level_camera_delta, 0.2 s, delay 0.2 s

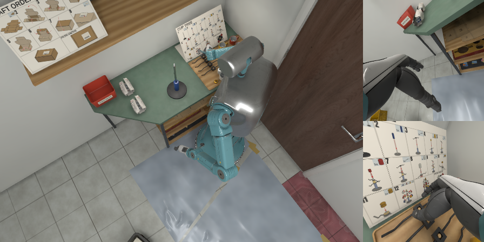R 118 1706 1239, -41 89 21, 46 0 89, 28, tips 15 17 125, 15 77 125, 6 43 74. L -40 1785 449, 0 100 0, 89 0 -46, 96, tips 15 12 123, 21 -106 124, 4 -106 125. Base. Camera 2586, -3 93 36, 100 3 0

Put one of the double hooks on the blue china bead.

R508529512500512501500t500500500i500500500m500500499 L500500500i500500500m500500500 B500500500
